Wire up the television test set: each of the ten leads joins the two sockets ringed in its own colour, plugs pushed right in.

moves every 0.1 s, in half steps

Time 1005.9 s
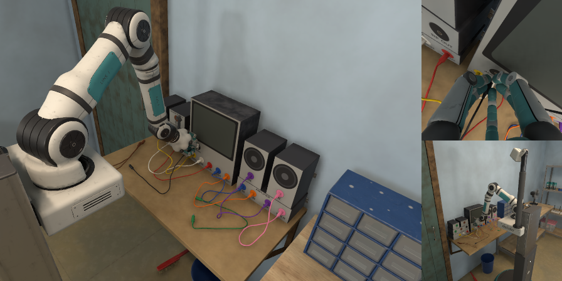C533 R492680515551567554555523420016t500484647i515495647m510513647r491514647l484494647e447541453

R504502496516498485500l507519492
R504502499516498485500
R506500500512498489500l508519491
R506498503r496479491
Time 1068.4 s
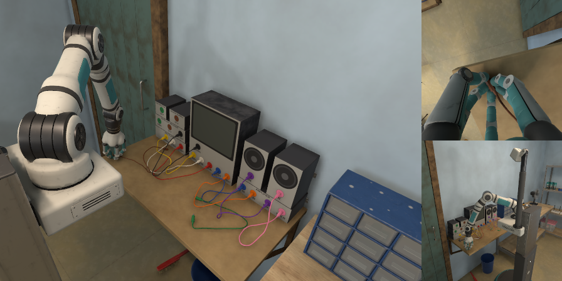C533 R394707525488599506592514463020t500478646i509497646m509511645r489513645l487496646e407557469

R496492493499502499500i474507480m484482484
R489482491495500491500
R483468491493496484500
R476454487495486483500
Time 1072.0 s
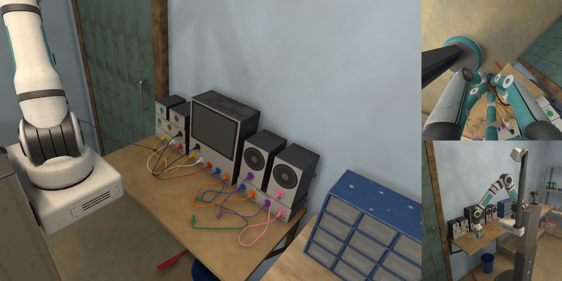C533 R356644493501600501585499552020t500479646i509497646m508512645r489514645l487496646e393514426

R492494486
R496496493
hold
hold
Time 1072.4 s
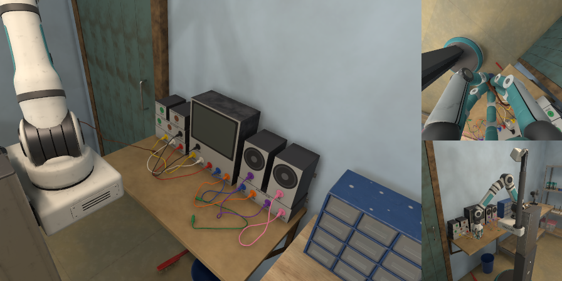C533 R355643492501600501585499552020t500479646i509497646m508512645r489514645l487496646e393513425

hold
Rt499520487r518481483l530507476
hold
hold
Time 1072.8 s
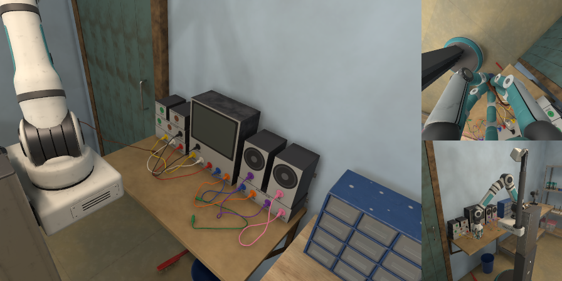C533 R355643492500600500585499552019t500479645i509497646m508512645r489514645l487496646e393513425

hold
R501496499
R501492496500498500500
R501484496
R501478496t499519489i474503481
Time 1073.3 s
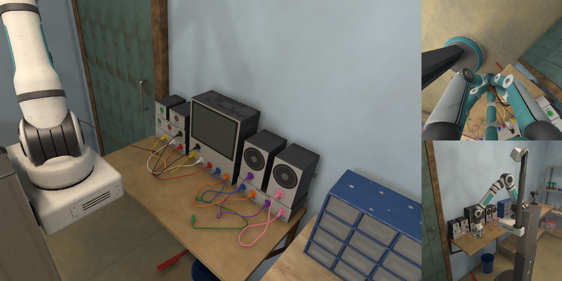C533 R355642492501600500585499553016t500484642i509496646m508512645r489513645l487495646e394513424

R503472497t500513493i474509479m485479482r516479483l527509480
R504466496
R504464496
R504466496
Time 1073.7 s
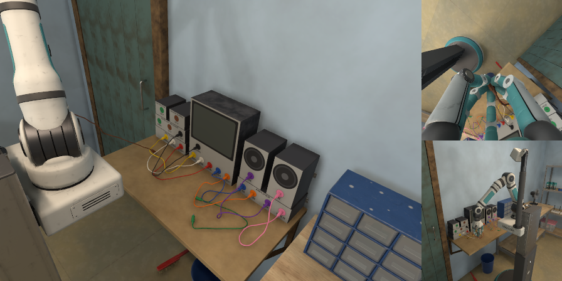C533 R356635491500600500585499553015t500484643i509497646m509510645r489513645l487495646e396511420

R504466496m484482483r516480483l528509479
R504466496
R506466497
R506466497
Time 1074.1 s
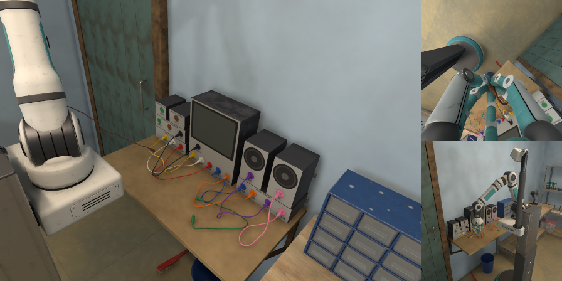C533 R357628491500600500585499553015t500484643i509497646m509510645r489513645l487495646e398509416

R506466497
R507468499
R506472500t500514492m483483483r517481483
R504478499
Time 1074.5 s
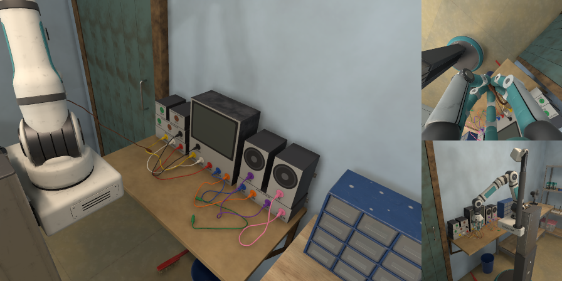C533 R358621491500600501585499553015t500484643i509497646m509510645r489513645l487495646e400507413

R503488497
R501494499
R501496499
Ri473507479m482483483l528508479
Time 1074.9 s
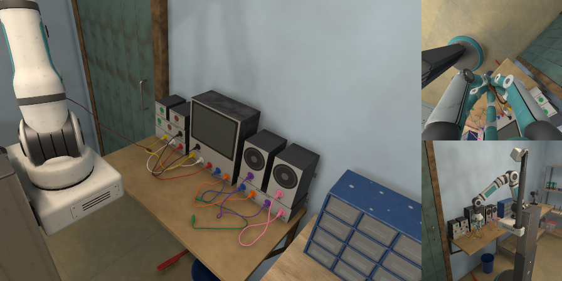C533 R358620491500600500585499553015t500484643i509497646m509510645r489513645l487495646e401507413

hold
hold
hold
hold
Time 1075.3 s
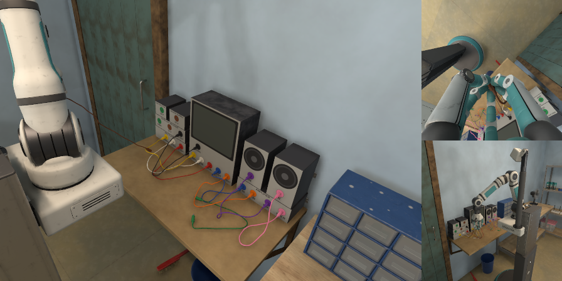C533 R358620491501600500585499553015t500484643i509496646m509510645r489513645l487495646e401507413

hold
hold
hold
R506498500m482484483l528508478
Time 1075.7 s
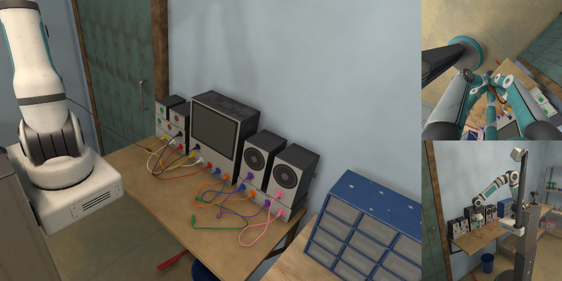C533 R358620491501600500585499553015t500484643i509496646m509510645r489513645l487495646e401507413

R511496503
R525494512
R539492521
R550488526501498501500
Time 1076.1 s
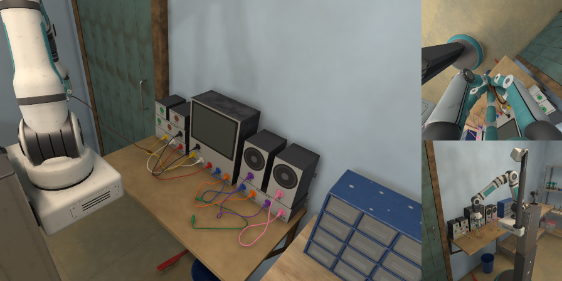C533 R364619495500600500585500553015t500484643i509496646m508510644r489513645l487495646e402507413

R556482527501496501500t500514491m481485484
R557474528501496499500
R555470528501494499500
R552468528503492500500
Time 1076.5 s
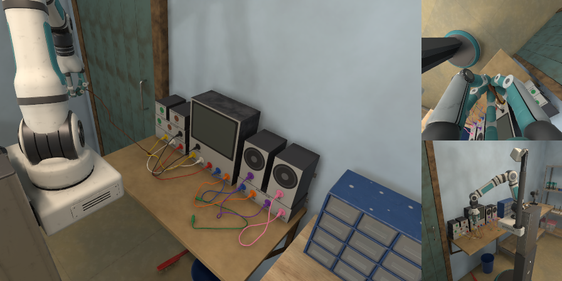C533 R376613502500600501582499557015t500484643i509497646m508511645r489513645l487495646e406506413

R553468526503492500500
R553466526503494500500
R553466524501494499500
R552466525504492499500
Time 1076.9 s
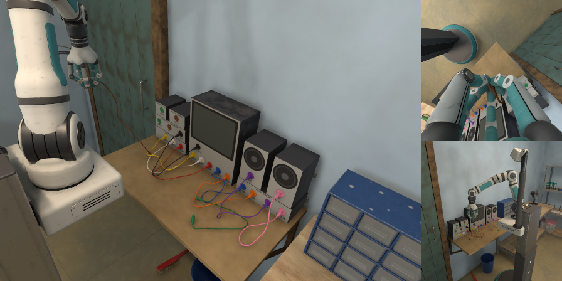C533 R388606508500600503579498561015t500484643i509497646m508511645r489513645l487495646e409506413

R552466525504492499500
R553466524504492499500
R555468525504492499500
R555468525504492499500
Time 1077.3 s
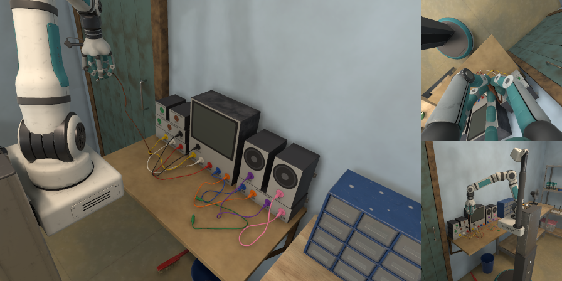C533 R400599514500600506575496566015t500484643i509497646m508511645r489513645l487495646e411506413

R556470524504494499500t500515491i474506479m481485484r518482483l529508478
R556472524504494499500
R556472524503494497500
R556474524504494496500
